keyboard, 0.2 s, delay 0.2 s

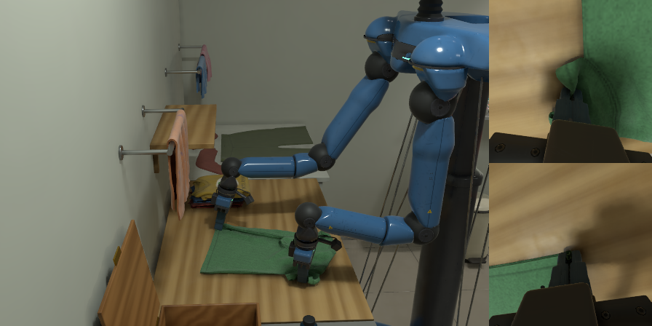R -98 884 1566, -22 97 -7, 15 10 98, 6. L 167 886 1254, -2 99 11, 31 -10 94, 4. Base. Camera 901, 0 38 92, 100 1 0

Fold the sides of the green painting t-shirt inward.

R> a2 s1 i1 L> x3
